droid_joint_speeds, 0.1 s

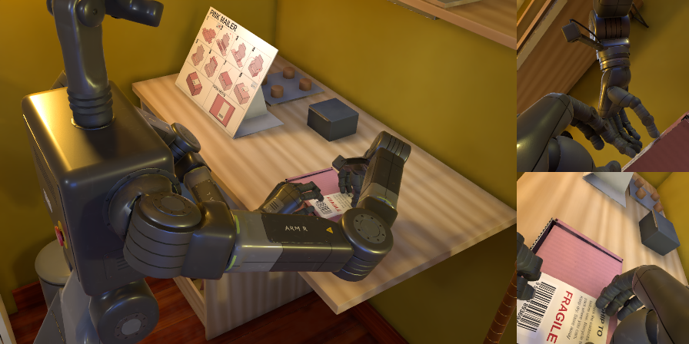R joints 72 17 -72 61 91 -61 -39, 571 -8 986, 0 1 -100, 27 96 1, 40, tips 15 19 124, 21 75 125, 4 73 125, -13 75 121, -27 77 109. L joints 48 15 -100 99 -58 -99 91, 466 1 997, 91 16 -38, -40 9 -91, 20, tips 17 -29 124, 23 -64 125, 6 -64 126, -10 -41 66, -21 -39 59. Torso joints 392. Base. Camera -185 -773 1797, 44 69 -58, 86 -51 4

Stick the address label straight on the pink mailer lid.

[0.00, 0.00, 0.00, 0.01, 0.00, 0.00, 0.01, 0.58, 0.000, 0.000, 0.000, 0.000, 0.000, 0.000, 0.000, 0.000, 0.000, 0.000, 0.000, 0.000, 0.000, 0.000, 0.000, -0.21, 0.36, 0.26, 0.53, -0.25, 0.12, -0.31, 0.64, 0.000, 0.000, 0.000, 0.000, 0.000, 0.000, 0.000, 0.000, 0.000, 0.000, 0.000, 0.000, 0.000, 0.000, 0.000, -0.001, 0.000, 0.000, 0.00]
